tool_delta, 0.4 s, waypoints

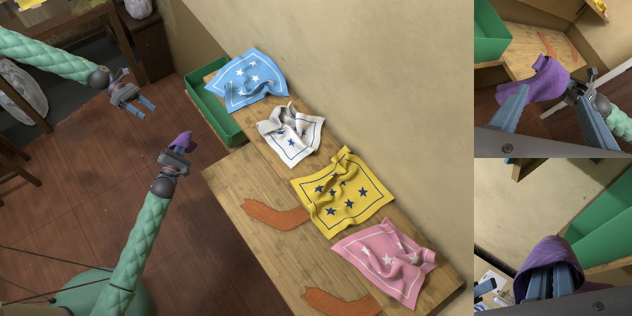R -217 1114 619, 32 -9 94, 74 65 -19, 4. L -348 1051 700, 80 32 -50, -32 -48 -82, 60. Base. Camera 2079, -2 90 43, 100 2 0

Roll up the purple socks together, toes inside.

R513492498501501541497 L509507497502499496501 B500500500
